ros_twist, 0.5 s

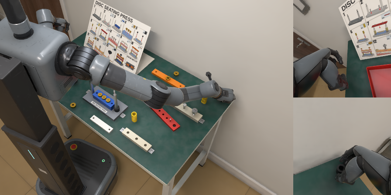R 534 -698 26, 35 15 -93, 40 -92 1, 40, tips 17 19 124, 26 75 125, 6 75 125, -13 40 66. L 490 259 144, 0 0 -100, -97 -26 0, 19, tips 17 -22 108, 26 -70 109, 6 -44 75, -13 -40 67. Base. Camera -485 -733 1222, 56 26 -79, 43 -90 0

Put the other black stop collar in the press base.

right_twist: {linear: {x: 0.000, y: 0.000, z: -0.007}, angular: {x: 0.00, y: 0.00, z: 0.00}}
right_gripper: {position: 0.041}
right_thumb: {thumb_x: 0.000, thumb_y: 0.000, thumb_z: 0.000}
right_index: {index_x: 0.000, index_y: 0.000, index_z: 0.000}
right_middle: {middle_x: 0.000, middle_y: 0.000, middle_z: 0.000}
right_ring: {ring_x: 0.000, ring_y: 0.000, ring_z: 0.000}
left_twist: {linear: {x: 0.000, y: 0.000, z: 0.000}, angular: {x: 0.00, y: 0.00, z: 0.00}}
left_gripper: {position: 0.019}
left_thumb: {thumb_x: 0.000, thumb_y: 0.000, thumb_z: 0.000}
left_index: {index_x: 0.000, index_y: 0.000, index_z: 0.000}
left_middle: {middle_x: 0.000, middle_y: 0.000, middle_z: 0.000}
left_ring: {ring_x: 0.000, ring_y: 0.000, ring_z: 0.000}
cmd_vel: {linear: {x: 0.000, y: 0.000}, angular: {z: 0.000}}
